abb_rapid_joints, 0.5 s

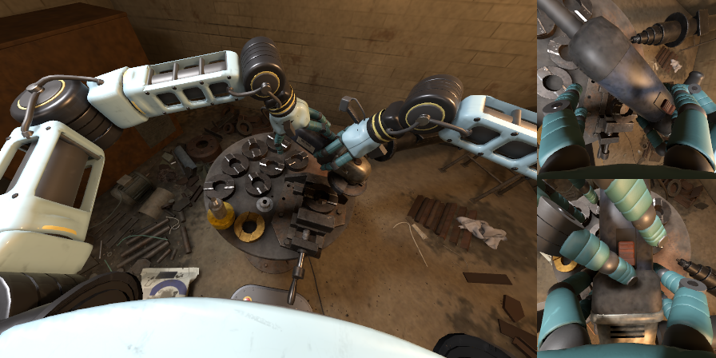R joints 96 57 -88 118 -88 63 -82, 483 -100 994, 31 44 -85, 82 -57 0, 55, tips 19 -36 130, 19 36 131, -19 41 131, -19 -41 131. L joints 96 30 -84 104 -95 69 -6, 501 -23 1018, 32 -40 -86, 6 -90 44, 112, tips 19 66 131, 19 -66 131, -19 -66 131, -19 72 128. Torso joints 648. Base. Head 9 54. Camera 129 10 1338, 58 9 -81, 15 -99 0
T_ROB_R: MoveAbsJ [95.9,56.7,-87.8,118.4,-88.3,62.7,-82.4], vmax, fine, tool0;
T_ROB_R: g_MoveTo 55.0;
T_ROB_R: Set_thumb [18.8,-35.6,130.3];
T_ROB_R: Set_index [18.6,35.6,130.9];
T_ROB_R: Set_middle [-18.6,41.1,131.2];
T_ROB_R: Set_ring [-18.6,-41.4,131.2];
T_ROB_L: MoveAbsJ [96.4,30.2,-84.1,104.2,-94.9,68.9,-6.1], vmax, fine, tool0;
T_ROB_L: g_MoveTo 111.7;
T_ROB_L: Set_thumb [18.8,66.2,131.3];
T_ROB_L: Set_index [18.6,-65.9,131.0];
T_ROB_L: Set_middle [-18.6,-65.9,130.9];
T_ROB_L: Set_ring [-18.6,72.4,128.0];
Set_torso [647.6];
Set_base [0.0,0.0,0.0];
Set_head [8.6,53.9];

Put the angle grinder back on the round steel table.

T_ROB_R: MoveAbsJ [96.1,57.8,-87.3,119.4,-88.0,62.6,-82.6], vmax, fine, tool0;
T_ROB_R: g_MoveTo 40.0;
T_ROB_R: Set_thumb [18.4,-9.5,123.4];
T_ROB_R: Set_index [19.6,-5.7,115.8];
T_ROB_R: Set_middle [-17.6,-2.9,118.2];
T_ROB_R: Set_ring [-17.6,1.5,118.2];
T_ROB_L: MoveAbsJ [98.1,30.2,-82.6,103.3,-92.9,71.0,-6.3], vmax, fine, tool0;
T_ROB_L: Set_thumb [18.7,66.9,131.1];
T_ROB_L: Set_index [18.6,-65.8,131.4];
T_ROB_L: Set_middle [-18.6,-66.6,131.2];
T_ROB_L: Set_ring [-18.6,61.0,133.5];
Set_base [-0.1,0.0,0.0];
